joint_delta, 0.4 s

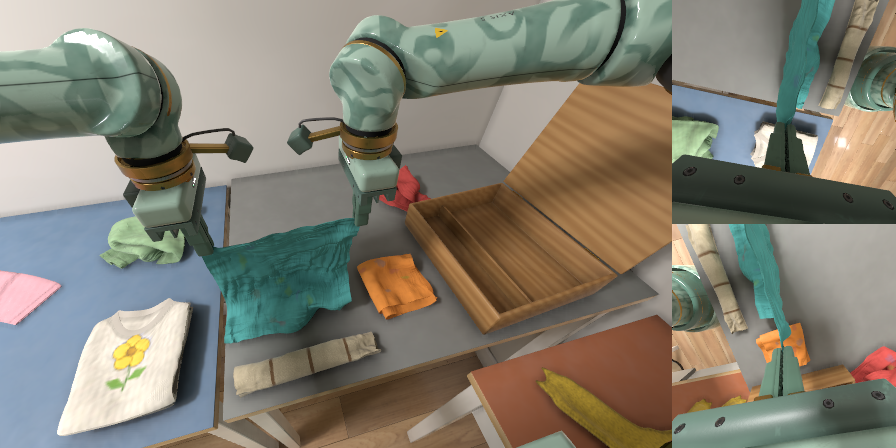R joints 127 34 -109 109 -99 95 -49, 461 -134 206, -1 0 -100, 100 -1 -1, 2. L joints 120 30 -101 106 139 -103 16, 459 103 208, -1 0 -100, -100 0 1, 2. Torso joints 267. Base. Head -14 46. Camera 174 -20 503, 68 -17 -72, -25 -97 0

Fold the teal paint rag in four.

R455474484426482473465498 L447480499426451509449499 B500500500 E501500
